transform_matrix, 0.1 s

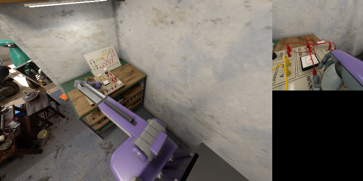R 821 -55 933, 47 -40 -79, -65 -76 0, 7, tips 18 30 103, 18 66 105, 6 36 87, -9 32 79, -18 33 71. Base. Head -42 50. Camera 15 119 1673, 48 -43 -76, -67 -74 0
matrix: 0.602 -0.646 0.470 0.821 -0.509 -0.763 -0.399 -0.055 0.616 0.001 -0.788 0.933; gripper: 0.007; thumb: 0.018 0.030 0.103; index: 0.018 0.066 0.105; middle: 0.006 0.036 0.087; ring: -0.009 0.032 0.079; little: -0.018 0.033 0.071
base: 0.000 0.000 0.000
head: -0.734 0.866

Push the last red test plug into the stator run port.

matrix: 0.601 -0.646 0.470 0.803 -0.509 -0.763 -0.399 -0.036 0.616 0.001 -0.788 0.947; index: 0.018 0.067 0.105; middle: 0.006 0.036 0.086; ring: -0.009 0.032 0.078; little: -0.017 0.032 0.071
